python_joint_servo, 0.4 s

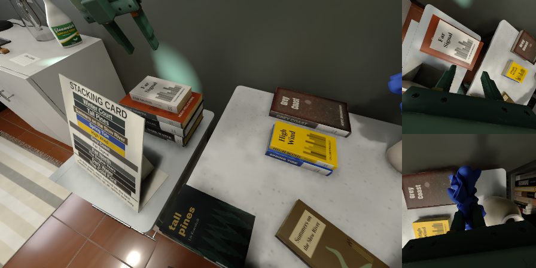R joints 98 55 -50 73 115 -132 66, 634 -477 959, 26 -6 -96, -15 -99 2, 15. L joints 149 46 -113 99 141 -86 73, 578 198 1028, 27 -24 -93, -5 -97 24, 55. Torso joints 166. Base. Head 9 52. Camera 224 10 1189, 61 9 -78, 15 -99 0
right.servo_j([1.710, 0.965, -0.866, 1.268, 2.014, -2.309, 1.150])
right.gripper.move(0.015)
left.servo_j([2.596, 0.797, -1.977, 1.727, 2.468, -1.507, 1.266])
left.gripper.move(0.055)
torso.move(0.166)
base.move(0.000, 0.000, 0.000)
head.move(0.150, 0.900)

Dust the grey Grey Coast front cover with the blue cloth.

right.servo_j([1.712, 0.966, -0.866, 1.273, 2.016, -2.311, 1.152])
right.gripper.move(0.008)
left.servo_j([2.598, 0.800, -1.977, 1.731, 2.468, -1.507, 1.267])
base.move(0.012, -0.028, 0.028)
